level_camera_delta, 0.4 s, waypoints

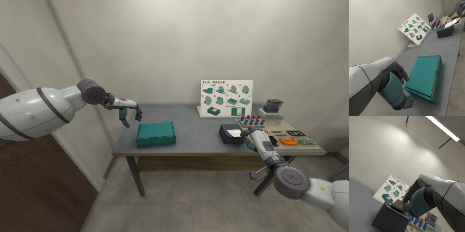R 370 438 445, 1 57 82, 1 -82 57, 0, tips 21 50 152, 30 66 154, 6 68 155. L -234 396 524, 3 100 4, -60 6 -80, 50, tips 21 -23 154, 30 -94 155, 6 -93 154. Base. Head 0 34. Camera 558, 0 57 82, 100 0 0

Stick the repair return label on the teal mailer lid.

R453444491500501503500t501511496i499492497m500496498 L500500500500500500501t500500500i500500500m500500500 B500500500 E499500
